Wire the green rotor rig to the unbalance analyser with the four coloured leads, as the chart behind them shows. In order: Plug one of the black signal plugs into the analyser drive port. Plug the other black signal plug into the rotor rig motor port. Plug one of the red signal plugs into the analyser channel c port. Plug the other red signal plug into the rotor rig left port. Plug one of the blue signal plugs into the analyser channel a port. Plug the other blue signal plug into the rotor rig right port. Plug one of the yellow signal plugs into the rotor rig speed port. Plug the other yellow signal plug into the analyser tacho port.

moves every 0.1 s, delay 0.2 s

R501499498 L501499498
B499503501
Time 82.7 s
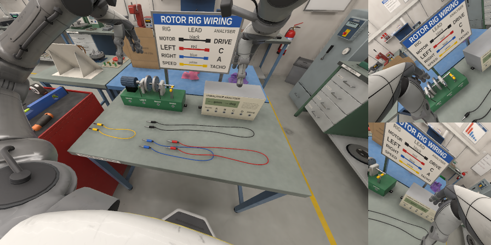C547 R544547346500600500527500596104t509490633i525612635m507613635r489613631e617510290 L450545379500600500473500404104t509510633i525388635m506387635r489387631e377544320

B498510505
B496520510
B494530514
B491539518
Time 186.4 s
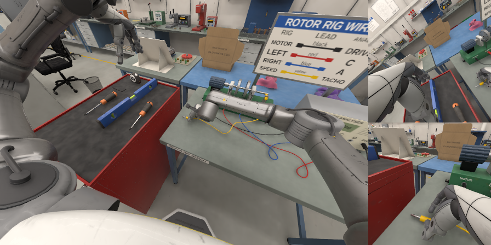C547 R510637385453587517534501594009t517533622i518568624m507547580r489544571e597574308 L450545379500600500473500404104t509510633i525388635m506387635r489387631e377544320

hold
Rt500500501
Ri499501501
Ri500499501
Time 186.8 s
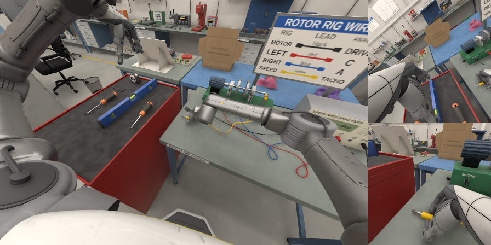C547 R508641386453587517535500594008t517533621i519568623m507547580r489544571e595576308 L450545379500600500473500404104t509510633i525388635m506387635r489387631e377544320

Rt500503501i500496501
R500502499t501504500
Rt501504500i501495500
R501503499t501504500i501495500
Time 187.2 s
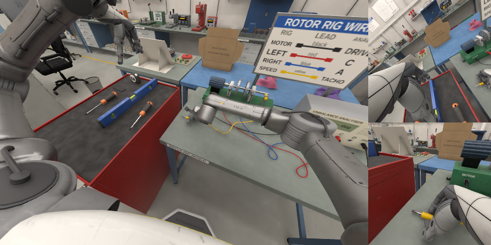C547 R508641386453587517535500594008t517533622i518567624m507547580r489544571e595576308 L450545379500600500473500404104t509510633i525388635m506387635r489387631e377544320

Rt500503499i500496498
Rt501512496i502488494m500500497r500500497
Rt502521492i503481489
Rt502523491i504479488m500500496r500500497
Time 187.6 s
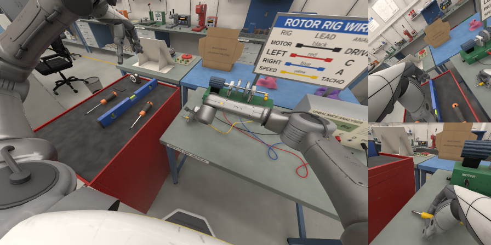C547 R508641386453587518535500594002t517536622i519563624m507547580r489544571e595576308 L450545379500600500473500404104t509510633i525388635m506387635r489387631e377544320

Rt502522491m500500497r500500497
Rt502521492m500500497r500500497
R502500499t502521492m500500497r500500497
R502491498500502500500t502521492m500500497r500501497
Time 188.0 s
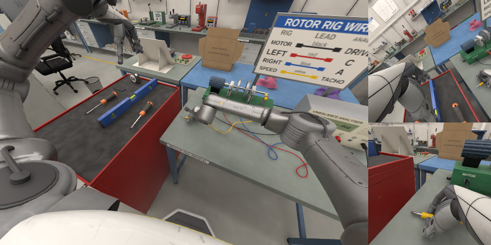C547 R508641386453587517535500594000t518538621i520561623m507547575r489544568e595576308 L450545379500600500473500404104t509510633i525388635m506387635r489387631e377544320

R504480497500506501500t502521492m500500497r500501497
R511470494500510501500t502521491m500500497r500501497
R520467490499514501500t502519492i503482489m500500497r500501497
R533465486498519502500t502521491i503480488m500501497
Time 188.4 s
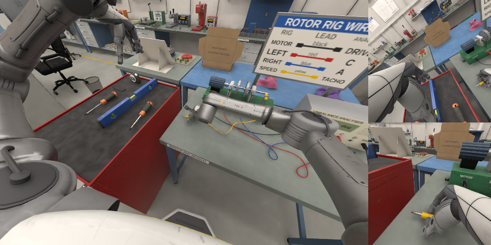C547 R509638386453586519538500592000t518539621i520561623m507547572r489545563e596575308 L450545379500600500473500404104t509510633i525388635m506387635r489387631e377544320

R543467482498522502500t502521491r500501499
R552477479498521502500t502521491r500501499
R558490477498518502500t502521491i503480488
R561497477498517501500t502521491e536502475
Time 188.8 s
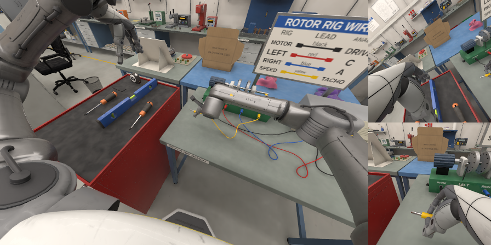C547 R522623381457585530562503579000t518539621i520561623m507548568r489546561e605568306 L450545379500600500473500404104t509510633i525388635m506387635r489387631e377544320

R561500477498516501500t502521491e535501473
R560501477498516501500t502521491e534498472
R560501476499516501500t502521491
R560501476499516501500t502521491
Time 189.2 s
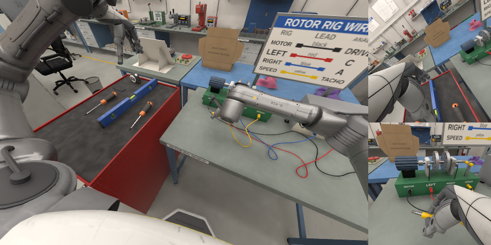C547 R548621372464585539580507560000t518539621i519561623m507548568r489546560e621567295 L450545379500600500473500404104t509510633i525388635m506387635r489387631e377544320

R561501477498516501500t502521491
R561500477498516501500t502521491
R561501477498516501500t502521491
R560501477498516501500t502521491
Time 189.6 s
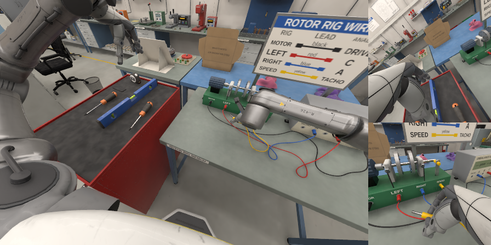C547 R574622363472585545591509540000t518539621i519561623m507548568r489546560e635565281 L450545379500600500473500404104t509510633i525388635m506387635r489387631e377544320

R560500477499516501500t502521491
R559500477499516501500t502519492i504482489
R559500478499516501500t501517494i503484491
R559501478498516502500t501511497i502489495m500501499
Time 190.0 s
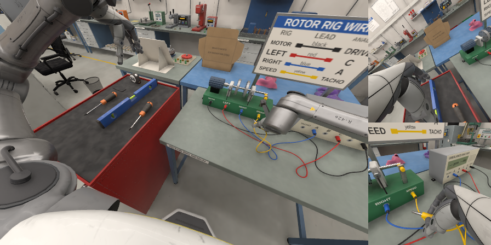C547 R597622355480585548597512520000t518539621i519561623m507548568r489546560e645561266 L450545379500600500473500404104t509510633i525388635m506387635r489387631e377544320

R559500478498516502500t501509497i501491496
R558500478499516501500t501509497
R557501478499516501500t501510496
R553502483499515501500
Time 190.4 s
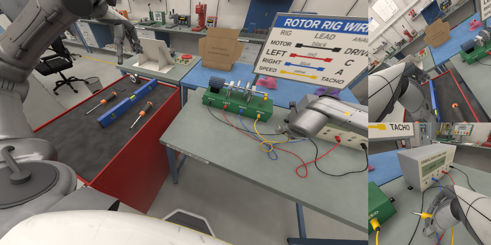C547 R626623344491586551599515493001t518538622i520562623m507549567r489546560e652557251 L450545379500600500473500404104t509510633i525388635m506387635r489387631e376544320

R546505490499515501500
R533510502499514501500
R520515512499513501500t501512496i502488494m500499501
R512516517499511500500t502515495i503486493
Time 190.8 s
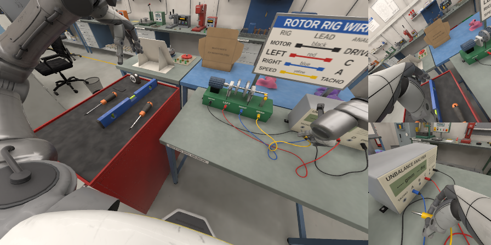C547 R650624338501586550594517470001t518538622i519562623m507549567r489546560e654554242 L450545379500600500473500404104t509510633i525388635m506387635r489387631e376544320

R507514515499509500500t502517493i504484491
R502507508t502519492i503482489
R500501502t502520491i502480488
R500498499501500499500t502520492
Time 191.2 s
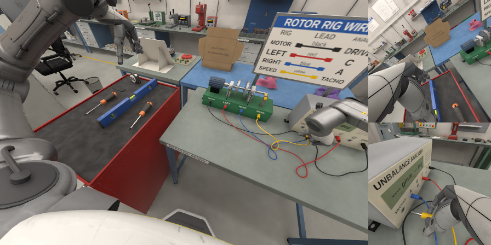C547 R657631343507587548587518454000t518539622i521562624m507548568r489546560e651560251 L450545379500600500473500404104t509510633i525388635m506387635r489387631e376544320

Rt501514495i501486493m500501499
Rt501510497i501490496
Rt501510496i501490495
Rt501510497
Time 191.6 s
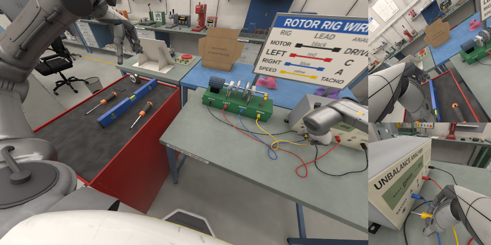C547 R657631344509587548587517453000t518539622i520561623m507549568r489546560e651561252 L450545379500600500473500404104t509510633i525388635m506387635r489387631e376544320

R499499500t501511496
hold
hold
R499498499
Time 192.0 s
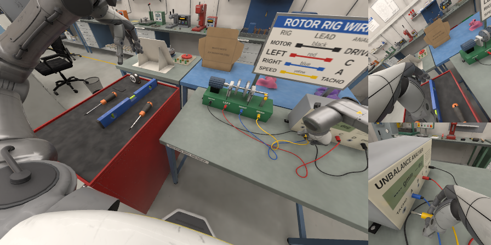C547 R657632344509587548587517453001t518538622i520562624m507549567r489546560e651561252 L450545379500600500473500404104t509510633i525388635m506387635r489387631e376544320

hold
hold
R501500502
R502500504501500500500
R503499505502500499500
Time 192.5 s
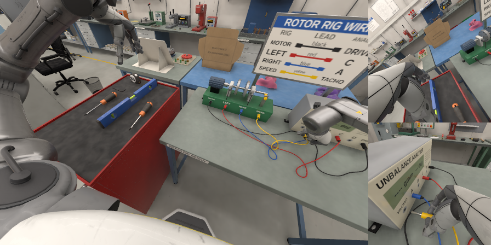C547 R657631345509587548587517453001t518538622i520562624m507549567r489546560e651561252 L450545379500600500473500404104t509510633i525388635m506387635r489387631e376544320

R503499505
R503499506
R503499506
R503499505
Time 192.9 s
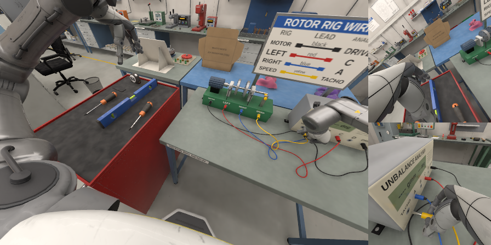C547 R658632347509586550587517454001t518538622i520562624m507549567r489546560e650561253 L450545379500600500473500404104t509510633i525388635m506387635r489387631e376544320

R502499505
R501499503
hold
hold
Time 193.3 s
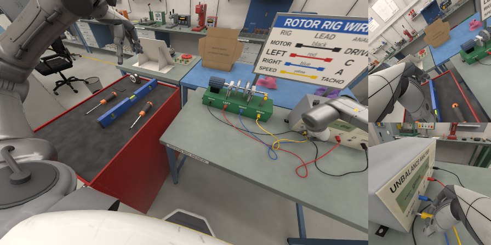C547 R660632350509586550587517454001t518538622i520562624m507549567r489546560e650562255 L450545379500600500473500404104t509510633i525388635m506387635r489387631e376544320

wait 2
R501499502t501512496i502487494m500499501
R503499505t501513495i502486493
R503499505t501514495
R502499504t501515494i502485492
